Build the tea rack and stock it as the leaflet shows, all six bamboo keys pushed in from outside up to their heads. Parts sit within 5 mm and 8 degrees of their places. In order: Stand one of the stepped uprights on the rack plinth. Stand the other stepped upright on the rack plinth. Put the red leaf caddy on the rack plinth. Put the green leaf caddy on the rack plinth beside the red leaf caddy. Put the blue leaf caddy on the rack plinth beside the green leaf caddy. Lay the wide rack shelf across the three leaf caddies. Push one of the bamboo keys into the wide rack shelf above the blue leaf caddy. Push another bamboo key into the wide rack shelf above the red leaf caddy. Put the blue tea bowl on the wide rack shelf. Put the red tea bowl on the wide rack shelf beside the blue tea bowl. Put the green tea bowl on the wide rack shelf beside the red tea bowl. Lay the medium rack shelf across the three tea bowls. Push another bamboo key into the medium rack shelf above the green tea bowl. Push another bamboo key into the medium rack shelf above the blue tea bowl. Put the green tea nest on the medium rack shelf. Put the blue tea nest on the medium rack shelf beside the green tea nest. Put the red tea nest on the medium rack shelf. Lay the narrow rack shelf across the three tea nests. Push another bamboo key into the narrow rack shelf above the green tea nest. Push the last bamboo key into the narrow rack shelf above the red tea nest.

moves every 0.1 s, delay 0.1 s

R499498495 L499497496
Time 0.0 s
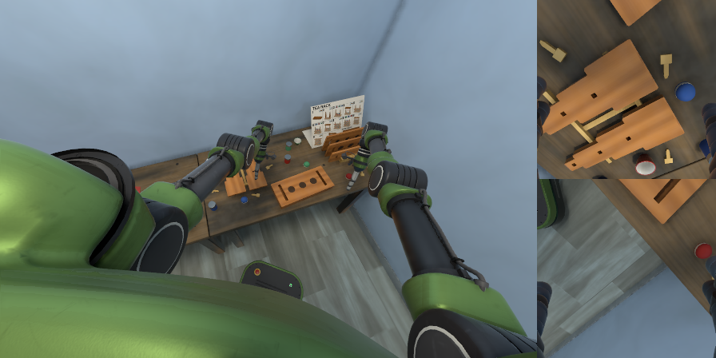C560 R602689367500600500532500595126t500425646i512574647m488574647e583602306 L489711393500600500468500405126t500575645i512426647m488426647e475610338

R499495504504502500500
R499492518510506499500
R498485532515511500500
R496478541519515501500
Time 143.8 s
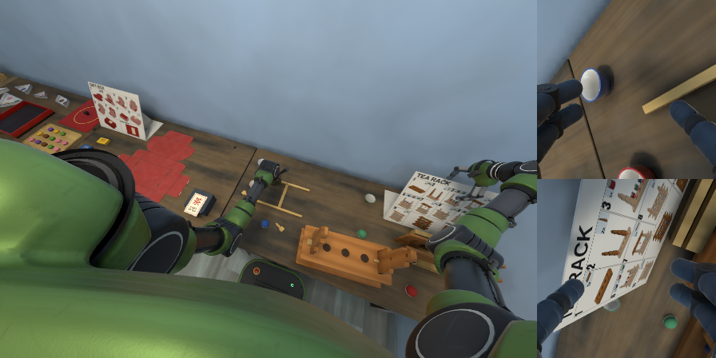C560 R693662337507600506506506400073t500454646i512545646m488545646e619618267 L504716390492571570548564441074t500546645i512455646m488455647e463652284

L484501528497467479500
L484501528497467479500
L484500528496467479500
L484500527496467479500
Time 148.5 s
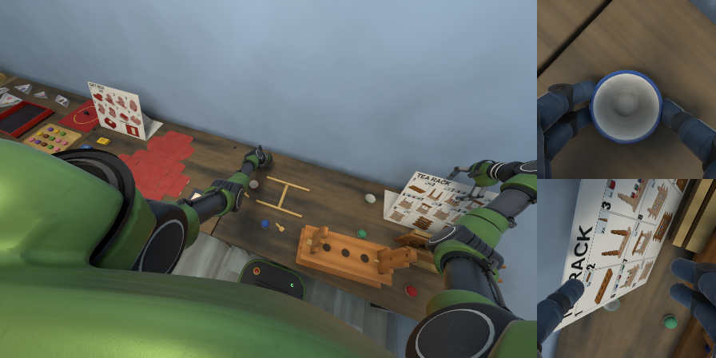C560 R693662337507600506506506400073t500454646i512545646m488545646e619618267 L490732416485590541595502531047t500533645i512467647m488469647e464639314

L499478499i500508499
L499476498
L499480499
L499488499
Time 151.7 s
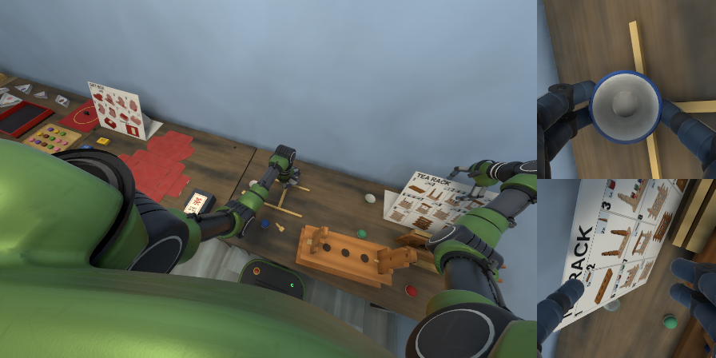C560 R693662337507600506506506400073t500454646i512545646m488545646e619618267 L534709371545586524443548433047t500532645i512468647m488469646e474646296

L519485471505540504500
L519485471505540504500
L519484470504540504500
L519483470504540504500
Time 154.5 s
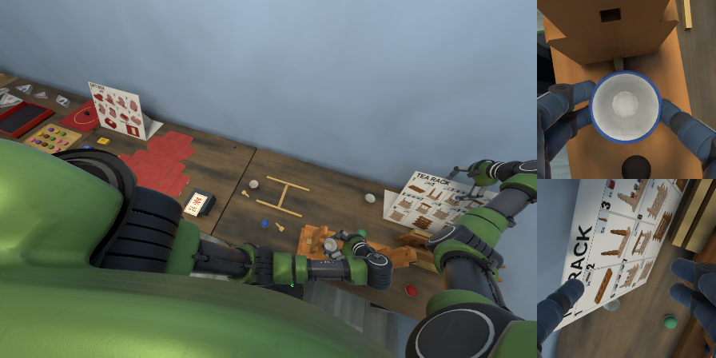C560 R693662338507600506506506400073t500454646i512545646m488545646e619618268 L565693285461590520550502587047t500532645i512468647m488469646e491648260

hold
L498505499
L497510499
L497512499
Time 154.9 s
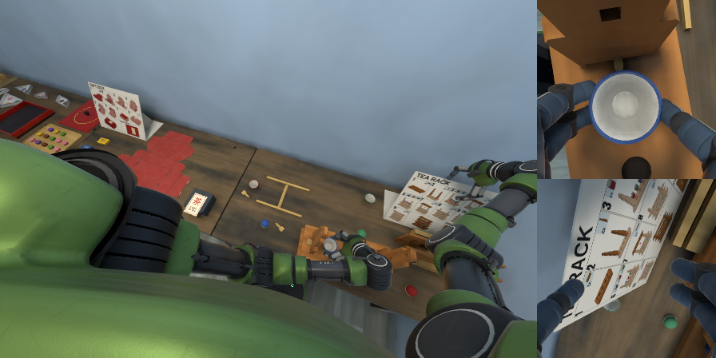C560 R693663338507600506506506400073t500454646i512545646m488545646e619618268 L565694285461590520550502587047t500532645i512468647m488469646e491648260

L498510499
L499509500
L499508500
hold
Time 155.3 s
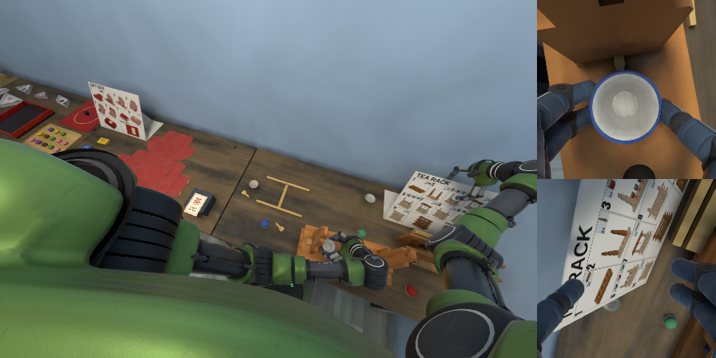C560 R693663338507600506506506400073t500454646i512545646m488545646e619618268 L564698285461590520550502587047t500532645i512468647m488469646e491648260

hold
L499500499
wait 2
Lt500495499i500504499m500503500
Lt500499500i500500501m500500501
Lt500502500i500498500m500498500
Lt500503500i500497500m500497500
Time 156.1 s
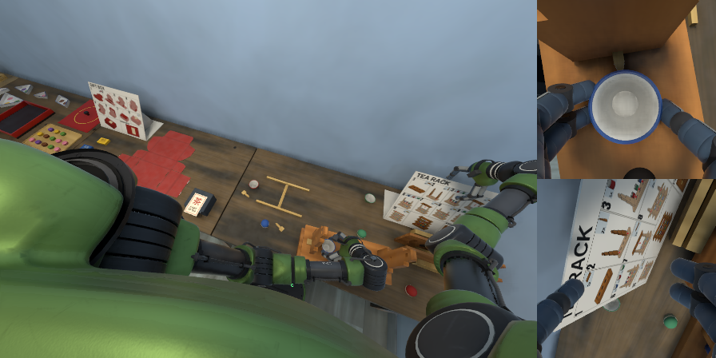C560 R693663338507600506506506400073t500454646i512545646m488545646e619618268 L565699285461590520550502587049t500533645i512466647m488468647e491648260

Lt500504500i500496499m500496499
Lt500508500i500493500m500492500
Lt500511500i500491500m500489500
hold
hold
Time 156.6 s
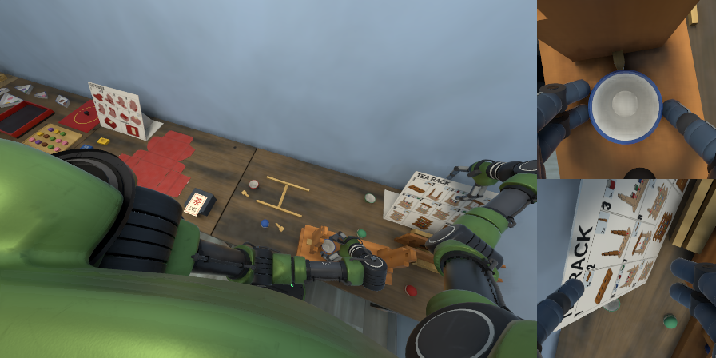C560 R693662338507600506506506400073t500454646i512545646m488545646e619618268 L564700285461590520550502587064t500541645i512460647m488460647e491648260

Li500498500
hold
hold
L499491499
L499477499
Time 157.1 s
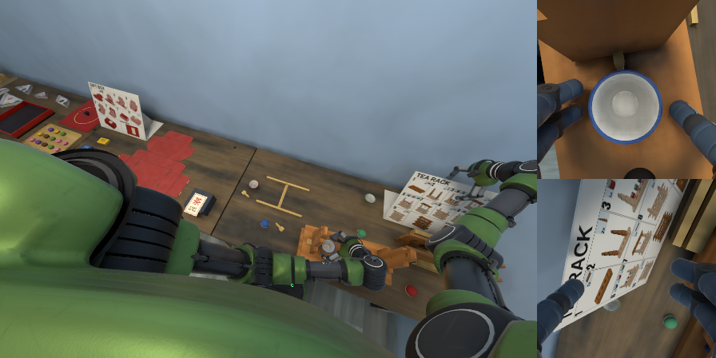C560 R693663338507600506506506400073t500454646i512545646m488545646e619618268 L564699285461590520550502587073t500546645i512456647m488455647e491648260

L502463503496499501500
L506455510489498503500
L510457522484491501500
L509465535483482495500
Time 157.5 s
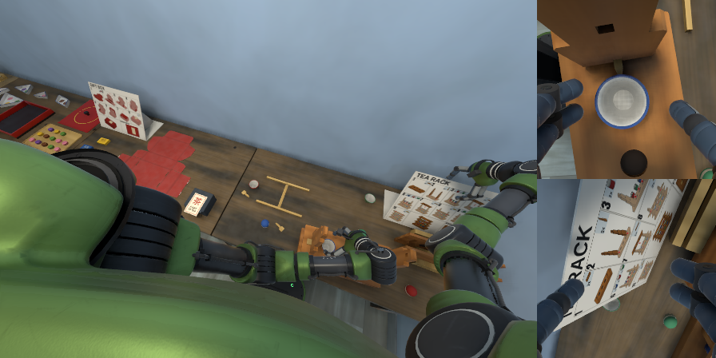C560 R693662338507600506506506400073t500454646i512545646m488545646e619618268 L566687287460591513548509587073t500546645i512456647m488455647e493647261

L504476545487472490500
L497485550491467487500
L488494551494465488500
L479502552496465491500
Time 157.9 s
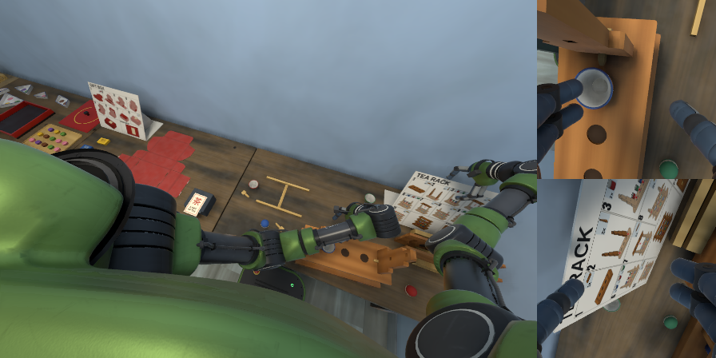C560 R693663338507600506506506400073t500454646i512545646m488545646e619618268 L567679302471595487519519596073t500546645i512456647m488455647e498643271

L470510552497468495500
L464516550498472498500
L459519547499477500500
L456521544500481501500
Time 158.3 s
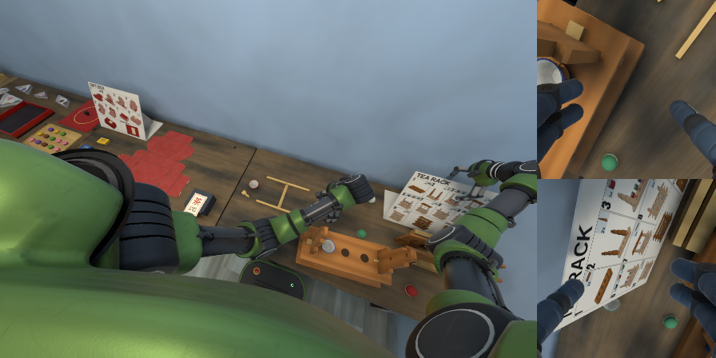C560 R693662337507600506506506400073t500454646i512545646m488545646e619618268 L558683320485595474484523596073t500546645i512456647m488455647e494644279

L453521542500484502500
L451522540501486502500
L451522539502487502500
L450522537502488502500
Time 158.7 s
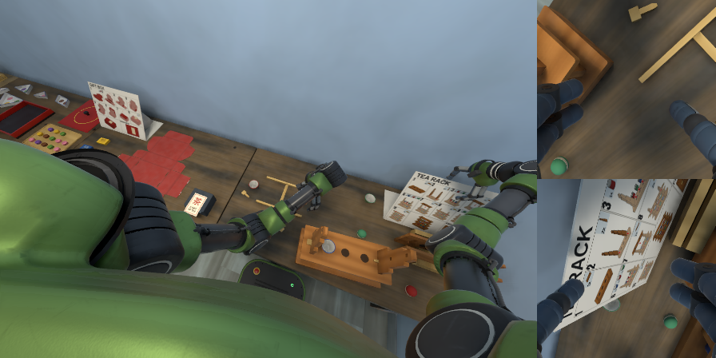C560 R693662337507600506506506400073t500454646i512545646m488545646e619618267 L542691334489595471464523590073t500546645i512456647m488455647e486647284

L450522536503488501500
L449522536504488501500
L448522535505489501500
L448522535506489501500
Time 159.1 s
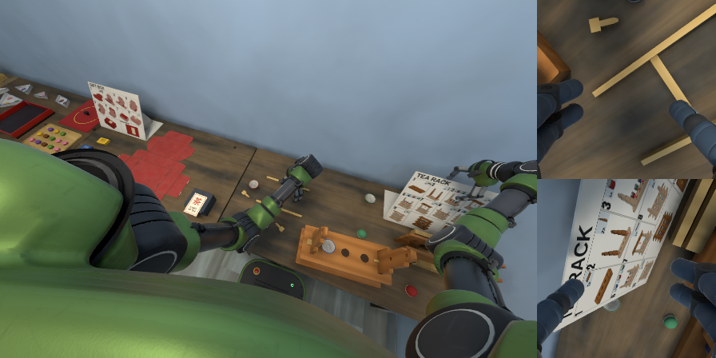C560 R693662337507600506506506400073t500454646i512545646m488545646e619618267 L524699348492596473451520585073t500546645i512456647m488455647e478649286

L447522534506490500500
L447521533507490499500
L447521532508490499500
L447520532510489499500
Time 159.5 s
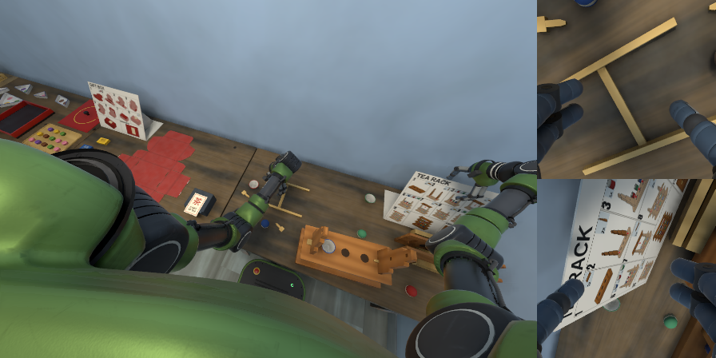C560 R693662337507600506506506400073t500454646i512545646m488545646e619618267 L506707360495598478440514579073t500546645i512456647m488455647e471650286

L446520532511490498500
L446520531511490498500
L450518528511491497500
L458514523510492498500
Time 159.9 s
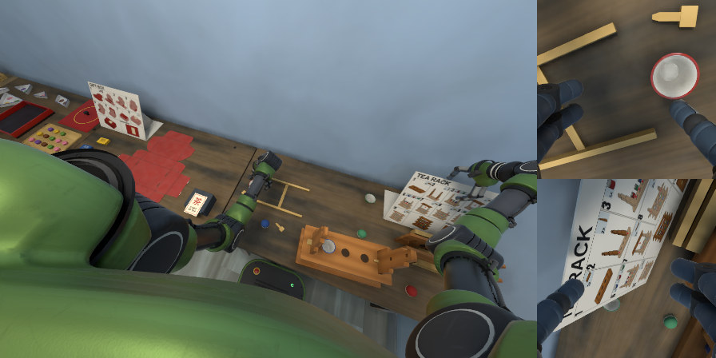C560 R693662337507600506506506400073t500454646i512545646m488545646e619618267 L488714371499599490431507572073t500546645i512456647m488455647e465652286

L470510516508495498500
L483505508
hold
hold
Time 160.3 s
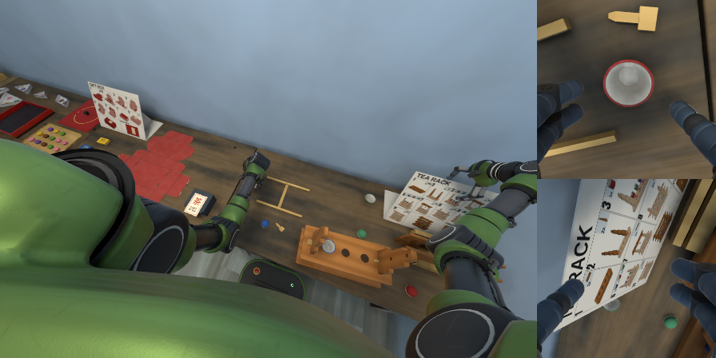C560 R693662337507600506506506400073t500454646i512545646m488545646e620618267 L478718377502600498427503568073t500546645i512456647m488455647e461652285

hold
L499510500
L499520500
L499527500
L499527500
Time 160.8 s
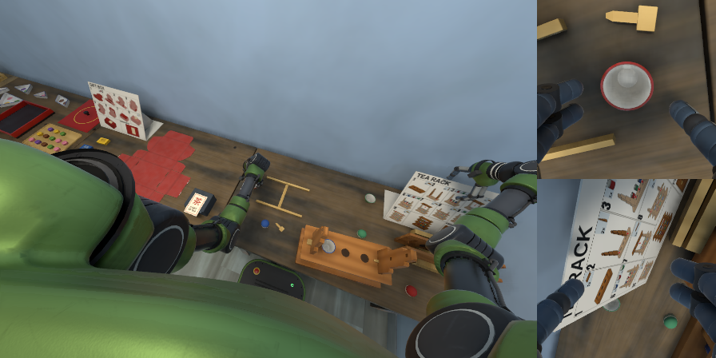C560 R693662337507600506506506400073t500454646i512545646m488545646e620618268 L478721377502600498427503568073t500546645i512456647m488455647e461652285

L499524499
L499521499
L499513499
hold
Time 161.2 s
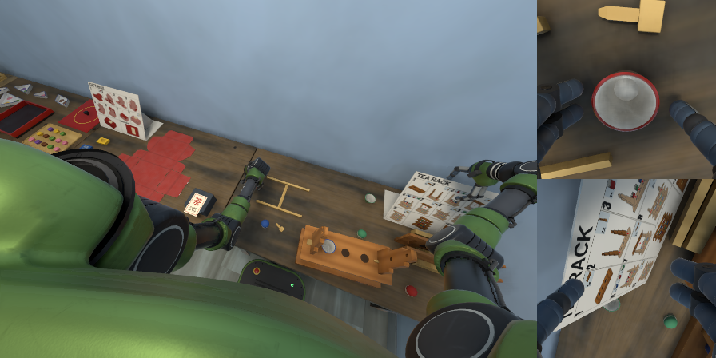C560 R693662337507600506506506400073t500454646i512545646m488545646e620618267 L478730377502600498427503568073t500546645i512456647m488455647e462652287

hold
hold
Lt500495500i500504500m500504500
Li500505500m500505500
Lt500495500m500505500
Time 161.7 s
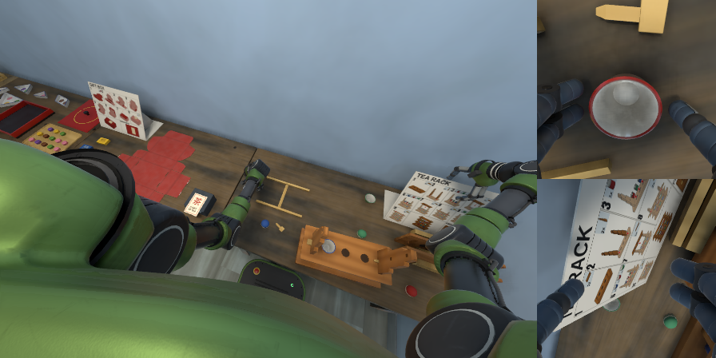C560 R693662337507600506506506400073t500454646i512545646m488545646e620618267 L478731377502600498427502568070t500544645i512457647m488457647e462652287

Lt500495500i500505500m500505500
Lt500495500i500505500m500505500
Lt500495500i500505500m500505500
Lt500495500i500505500m500505500
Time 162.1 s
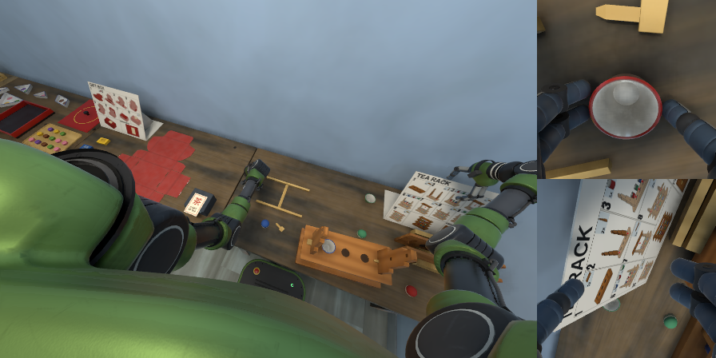C560 R693662337507600506506506400073t500454646i512545646m488545646e620618267 L478731377502600498427502568058t500538645i512463647m488463647e462652287

Lt500495500i500505500m500505500
Lt500495500i500505500m500505500
Lt500495500i500505500m500505500
Lt500501500i500501500m500505500
Lt500497499i500503499m500502499
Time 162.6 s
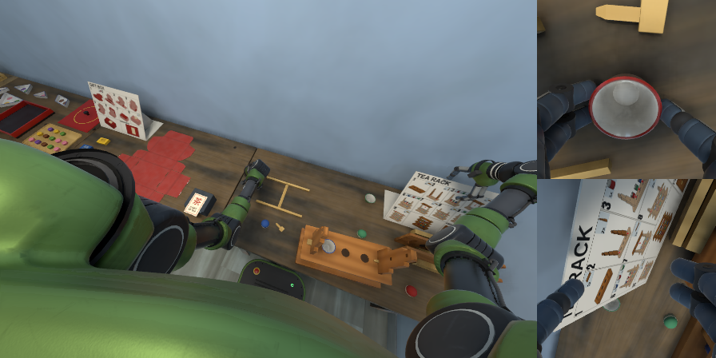C560 R693662337507600506506506400073t500454646i512545646m488545646e620618267 L478731377502600498427502568048t500533646i512467647m488468647e462652287

Lt500493499i500505499m500504499
Lt500489498i500507499m500505499
L499498500m500506499
L499491500i500508499m500507499
L499482499
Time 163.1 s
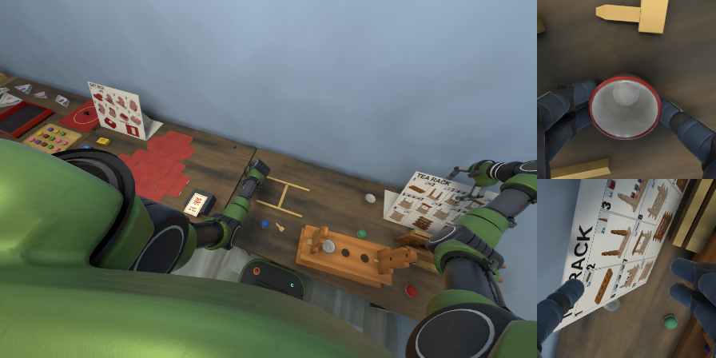C560 R693662337507600506506506400073t500454646i512545646m488545646e620618267 L478731377502600498427502568046t500532645i512468647m488468647e462652287

L499477499i500508498
L499478499
L499485499
hold
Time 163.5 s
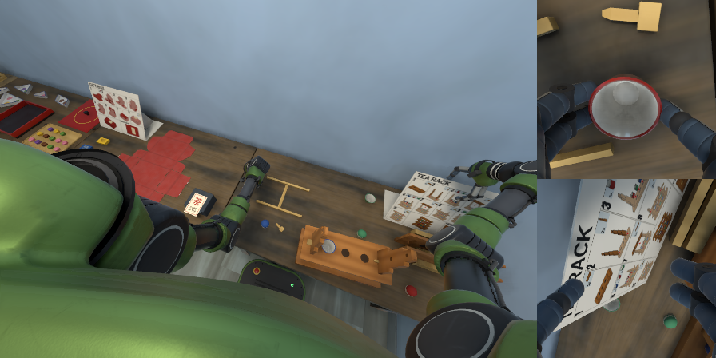C560 R693662337507600506506506400073t500454646i512545646m488545646e620618267 L478724377502600499427502568046t500532645i512468647m488469647e461652285

hold
hold
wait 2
L512494492499503501500
L527488484497507502500
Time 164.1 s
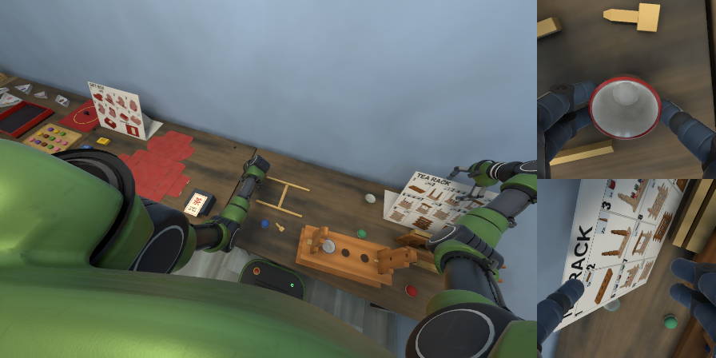C560 R693662337507600506506506400073t500454646i512545646m488545646e620618267 L478723377502600498427502568046t500532645i512468647m488469647e461652285

L542483476495512502500
L550480471495514502500
L553479468495515501500
L554478467495516501500
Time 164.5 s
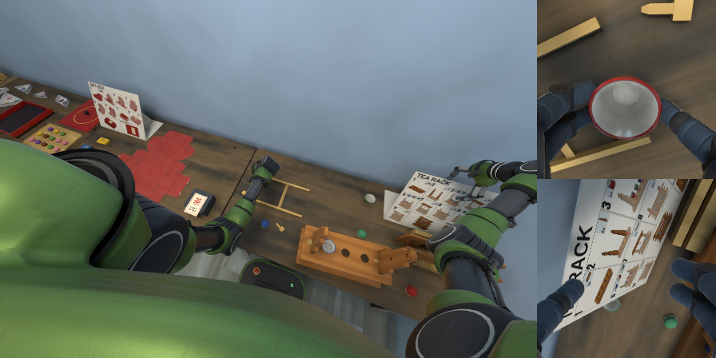C560 R693662337507600506506506400073t500454646i512545646m488545646e620618267 L491718370499600494435504576046t500532645i512468646m488469647e464653283

L553477466495516500500
L553477466496517500500
L552476465497517499500
L552476464498517499500
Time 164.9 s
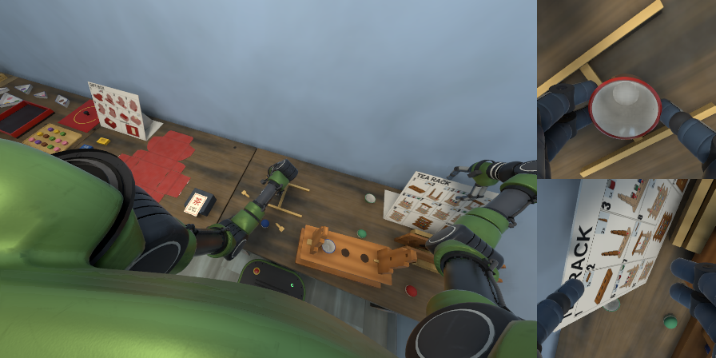C560 R693662337507600506506506400073t500454646i512545646m488545646e619618267 L510710359496599490451507587046t500532645i512468646m488469647e468653280

L551476464498517498500
L551476463498518497500
L550475462499518497500
L549475461499519496500
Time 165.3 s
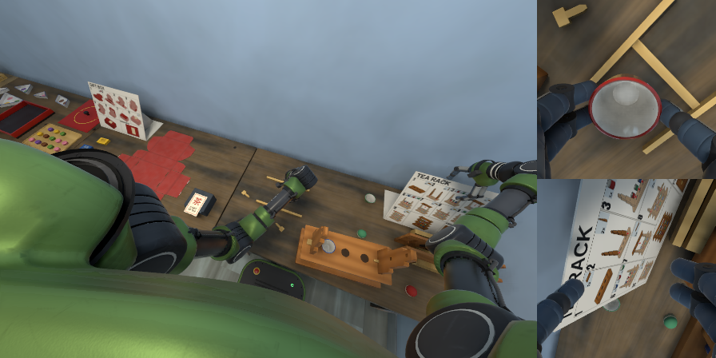C560 R693662337507600506506506400073t500454646i512545646m488545646e619618268 L528702346495599489471509595046t500532645i512468646m488469647e472652278

L548476460500519496500
L547476460500519496500
L547476459501519495500
L546476458501519495500
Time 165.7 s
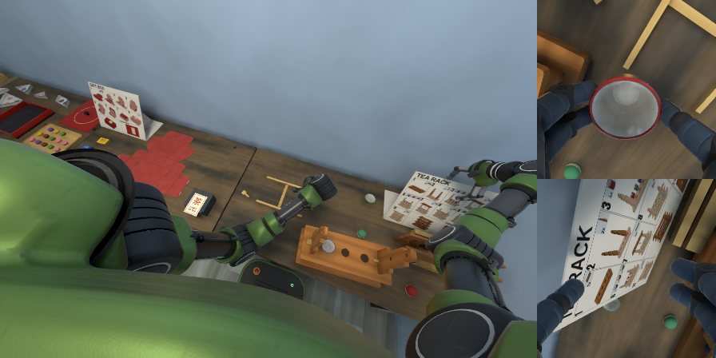C560 R693662337507600506506506400073t500454646i512545646m488545646e619618268 L546694333496599490494510599046t500532645i512468646m488469647e477651276

L545478455501520494500
L544480454501521494500
L543483451502522494500
L541487449502522495500
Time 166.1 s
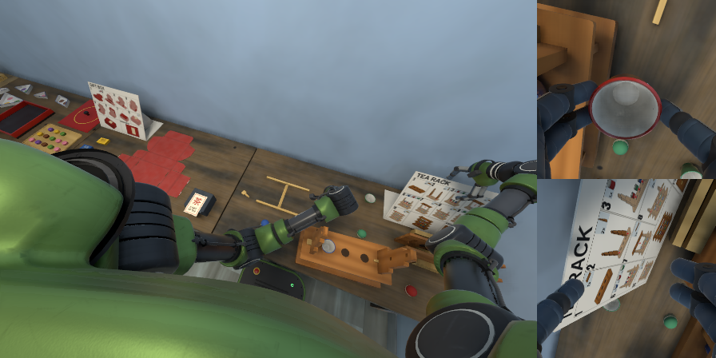C560 R693663337507600506506506400073t500454646i512545646m488545646e619618268 L563686318500600492519507598046t500532645i512468646m488469647e482650273

L538494446503523496500
L535502445503524497500
L529513444503525498500
L522521445502524500500
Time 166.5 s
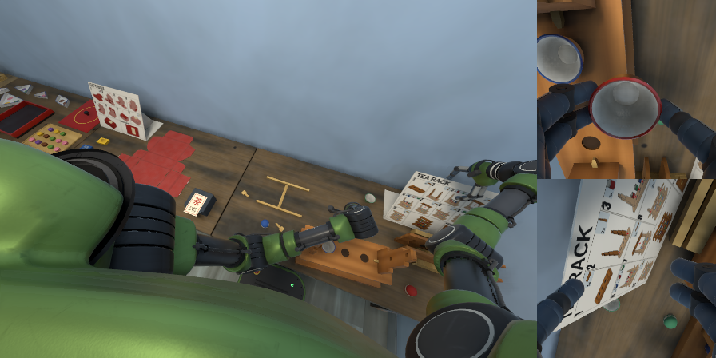C560 R693662337507600506506506400073t500454646i512545646m488545646e619618268 L578684300503600496546503589046t500532645i512468646m488469647e486649268

L512525452502521502500
L504524462502517503500
L499516477501511502500
hold
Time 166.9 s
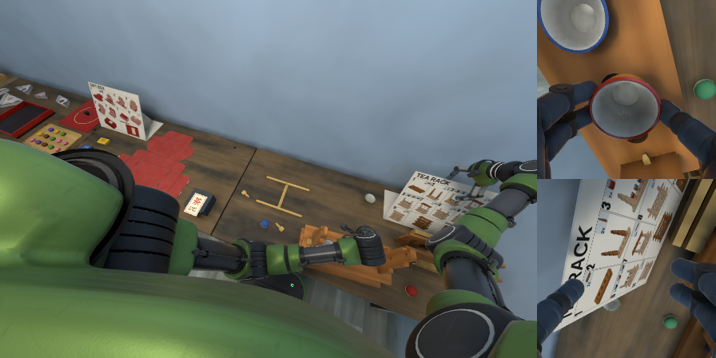C560 R693662338507600506506506400073t500454646i512545646m488545646e619618268 L584691283500600499568501574046t500532645i512468646m488469647e487649264

hold
hold
hold
hold
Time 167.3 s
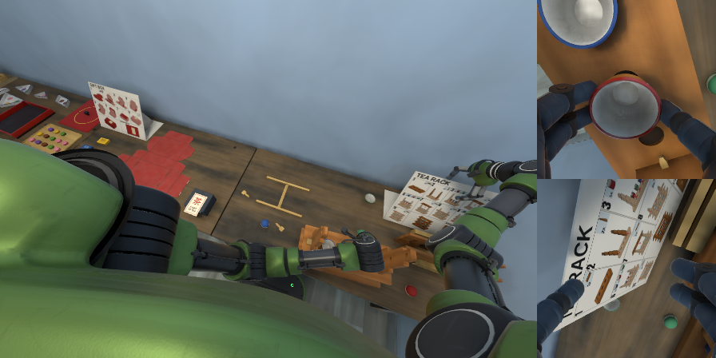C560 R693663338507600506506506400073t500454646i512545646m488545646e619618268 L584694280499600499571502570046t500532645i512468646m488469647e486650263

L499505499
L498510498
L498512499
L499510499
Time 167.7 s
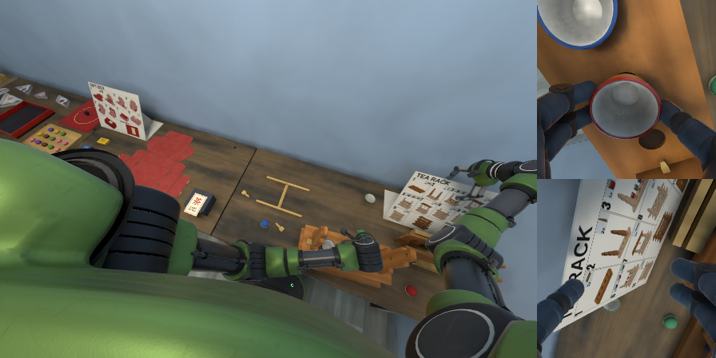C560 R693662338507600506506506400073t500454646i512545646m488545646e619618268 L584696280499600498571502571046t500532645i512468646m488469647e486650263

L499509499
L499508499
hold
hold
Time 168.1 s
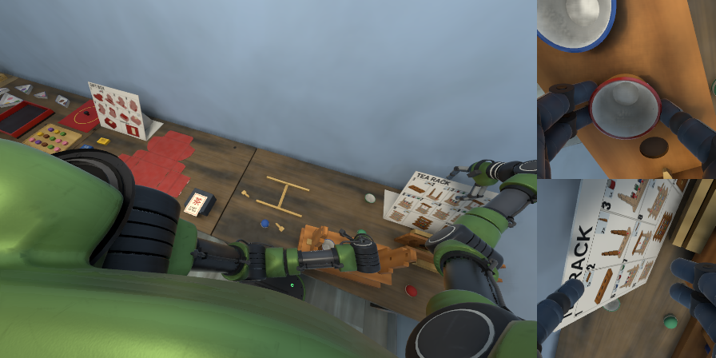C560 R693663338507600506506506400073t500454646i512545646m488545646e619618268 L584699280499600498571502571046t500532645i512468646m488469647e486650263

hold
Lt500496499i500504499m500504499
Lt500499500i500500501m500500501
Lt500501500i500498500m500498500
Lt500503500i500497500m500497500
Lt500504500i500496500m500496500
Lt500507500i500493500m500493500
Lt500506500i500495500
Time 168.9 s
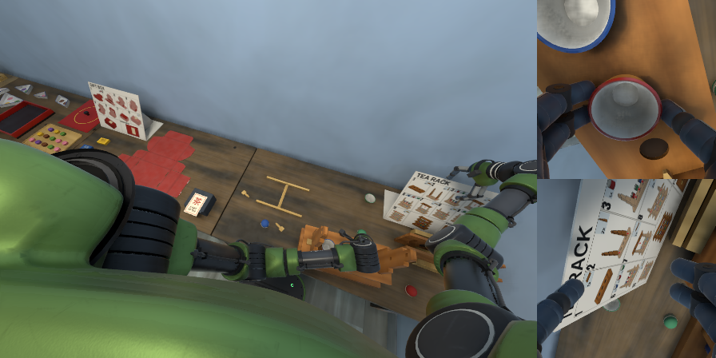C560 R693663338507600506506506400073t500454646i512545646m488545646e619618268 L584699280499600498571502571052t500535645i512465647m488466647e485650263

hold
hold
hold
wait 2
L498491500
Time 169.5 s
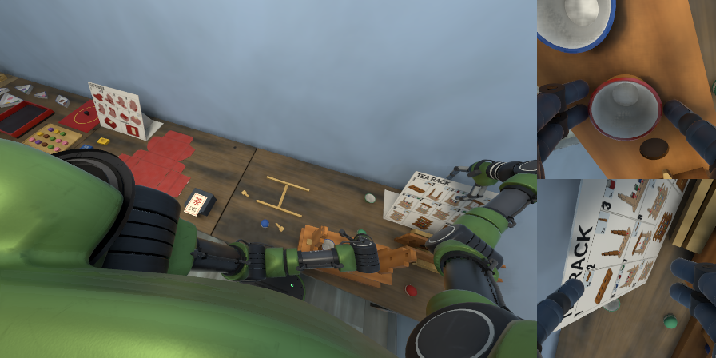C560 R693663338507600506506506400073t500454646i512545646m488545646e619618268 L584699280499600498571502571063t500541645i512460647m488460647e485650263

L498476500
L498465503497497499500
L496463509490490498500
R493499505501499498500 L491469521484482498500
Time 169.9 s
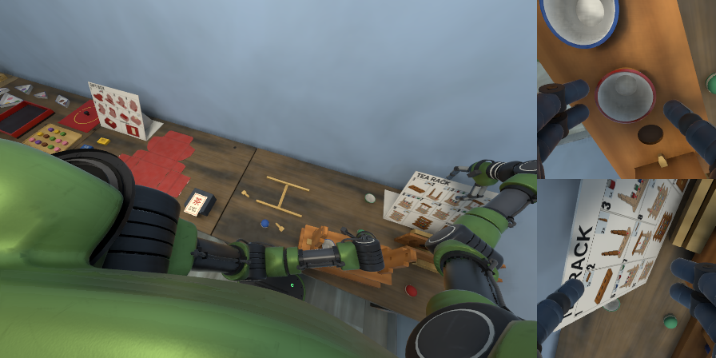C560 R693662338507600506506506400073t500454646i512545646m488545646e619618268 L583691281500600497569503572063t500541645i512460647m488460647e486650263

R484499517501497496500 L484477537481474498500
R473500530503496492500 L480486546482468499500
R463501539504494489500 L477495549484465499500
R457504541505494487500 L476502547486464500500
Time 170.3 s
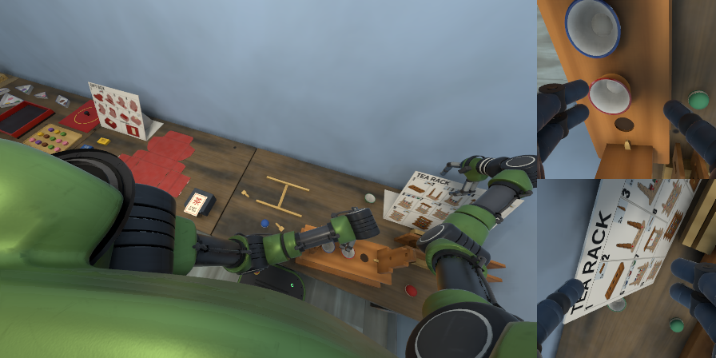C560 R687663344512599509510508401073t500454646i512545646m488545646e615621269 L578684293507597476544519588063t500541645i512460647m488460647e486649269

R453508540504493486500 L476506544488463500500
R451516532502493486500 L477508542489463500500
R451527522498493486500 L477509540490463500500
R454537511495494487500 L477511540491462499500
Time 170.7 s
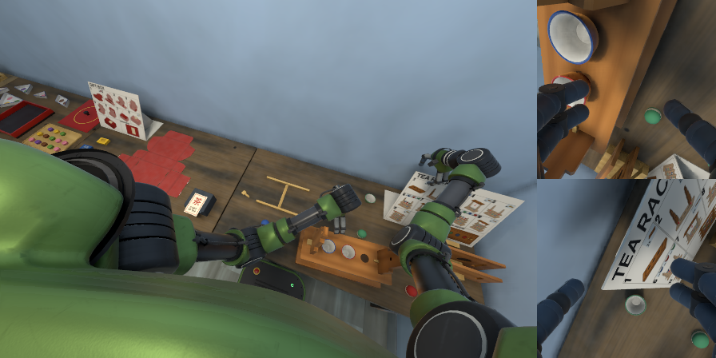C560 R672667357528595514519509402073t500454646i512545646m488545646e603630271 L571686308521592467502533594063t500541645i512460647m488460647e483650274

R457545503494495489500 L476512539492462499500
R461549498494496492500 L476512539492462499500
R464552494495497495500 L476512538493462499500
R468553493497498497500 L476512537493462498500
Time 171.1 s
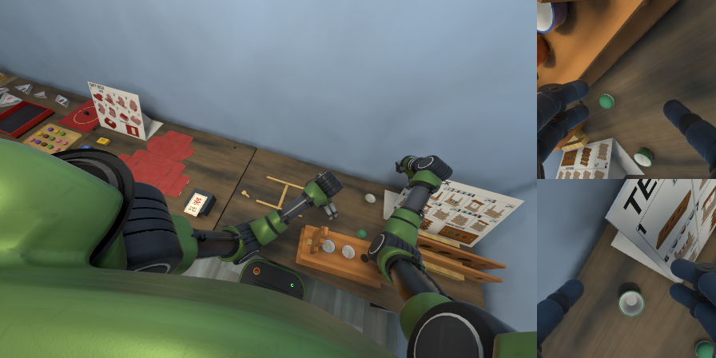C560 R658683359539592509526499403073t500454646i512545646m488545646e590639268 L564690322537588471461543581063t500541645i512460647m488460647e479651277

R471555494499498498500 L476513537494462498500
R474556494500498498500 L475513537494462498500
R476556495501498498500 L475513537494462498500
R478551494502499498500 L474513537495462497500
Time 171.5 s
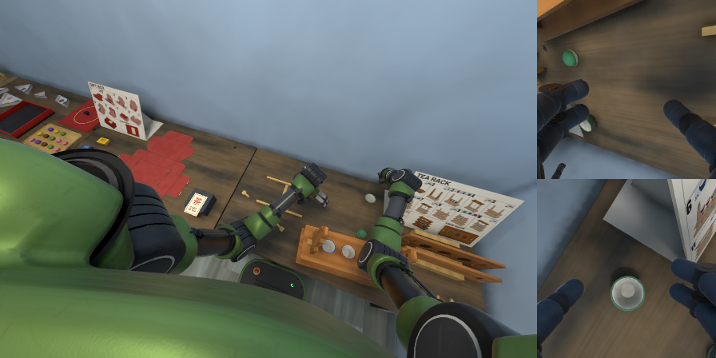C560 R649702357541591509528496404073t500454646i512545646m488545646e583644264 L556695336550585484430550551063t500541645i512460647m488460647e475651279

R481543495 L474513537495462497500
R487530496502500499500 L474512536496462496500
R493516497 L474512536496462496500
L474512535496462495500
